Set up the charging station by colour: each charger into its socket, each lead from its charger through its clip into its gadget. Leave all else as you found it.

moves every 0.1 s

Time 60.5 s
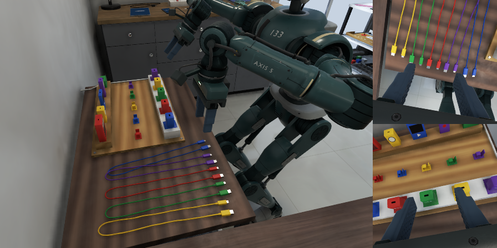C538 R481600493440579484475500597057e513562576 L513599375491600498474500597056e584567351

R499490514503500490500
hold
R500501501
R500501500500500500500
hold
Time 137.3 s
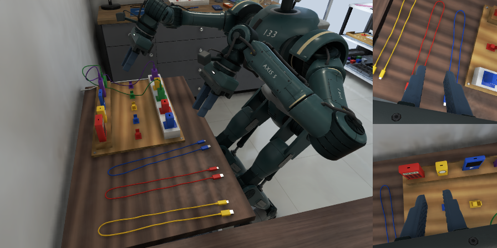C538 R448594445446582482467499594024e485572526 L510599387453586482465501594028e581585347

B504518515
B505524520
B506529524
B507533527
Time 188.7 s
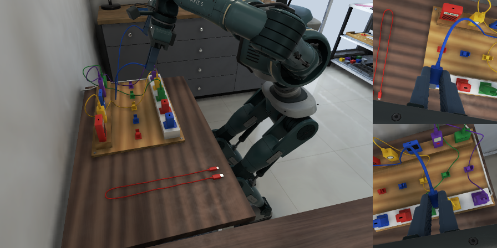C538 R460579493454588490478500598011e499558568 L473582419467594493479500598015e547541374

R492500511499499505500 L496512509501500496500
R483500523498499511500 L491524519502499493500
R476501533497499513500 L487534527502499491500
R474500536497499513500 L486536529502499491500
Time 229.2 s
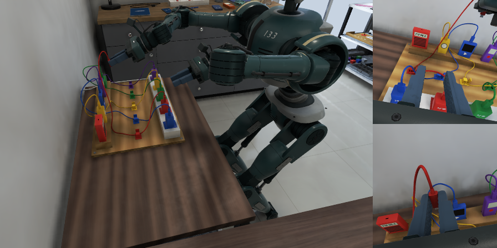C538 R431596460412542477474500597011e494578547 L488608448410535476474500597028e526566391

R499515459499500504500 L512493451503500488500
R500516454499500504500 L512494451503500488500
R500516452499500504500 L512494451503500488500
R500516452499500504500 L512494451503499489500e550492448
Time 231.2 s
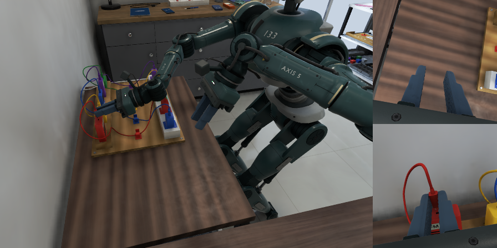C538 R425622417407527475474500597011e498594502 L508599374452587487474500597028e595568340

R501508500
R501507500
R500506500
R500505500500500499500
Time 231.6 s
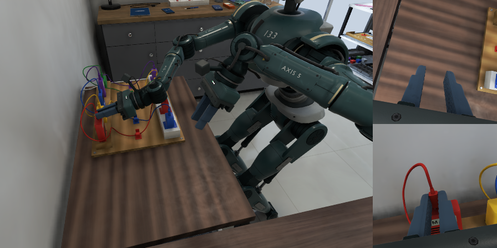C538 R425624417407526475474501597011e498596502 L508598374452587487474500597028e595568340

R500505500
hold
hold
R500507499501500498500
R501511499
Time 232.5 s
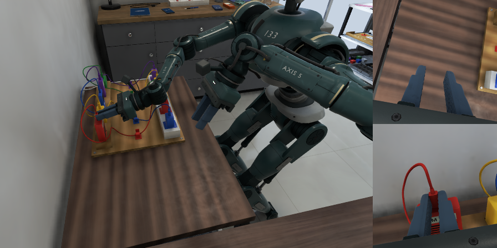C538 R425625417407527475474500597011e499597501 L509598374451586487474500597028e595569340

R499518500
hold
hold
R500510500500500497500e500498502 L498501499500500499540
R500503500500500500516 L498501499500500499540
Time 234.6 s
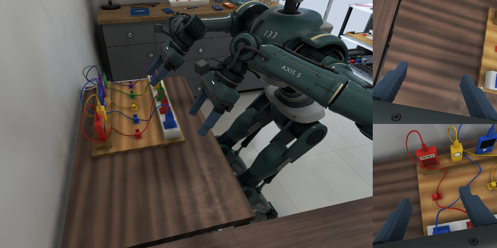C538 R473598435435574482474501597075e492578516 L508599374452587487474500597077e595568340

R540486519505500481500e501472504
R530489514505500482500e501477505
R517494508503500488500e501486503
hold
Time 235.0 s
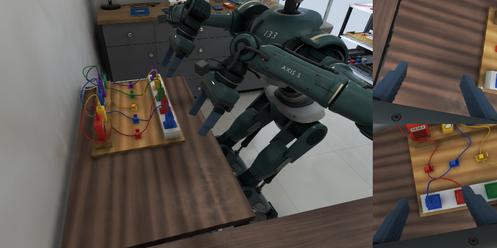C538 R484594441451586486474501597077e493569518 L508599374452587487474500597077e595568340

hold
hold
hold
R501500500
hold
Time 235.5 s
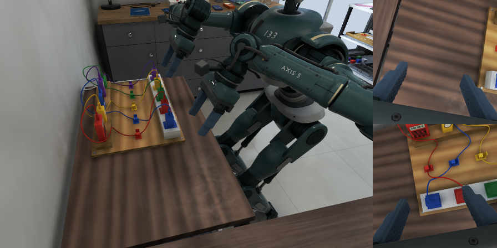C538 R484594441452586486474501597077e493569518 L508599374452587487474500597077e595568340

hold
hold
hold
hold
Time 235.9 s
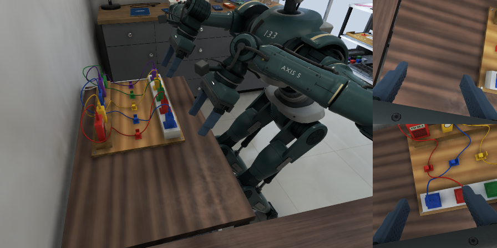C538 R484594441452586486474501597077e493569518 L508599374452587487474500597077e595568340

hold
hold
hold
hold
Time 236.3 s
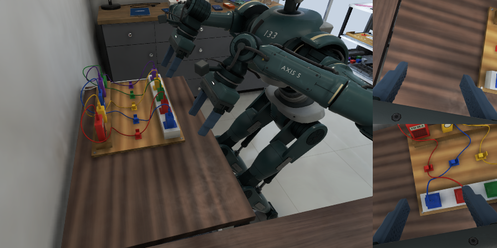C538 R484594441452586486474501597077e493569518 L508599374452587487474500597077e595568340

done
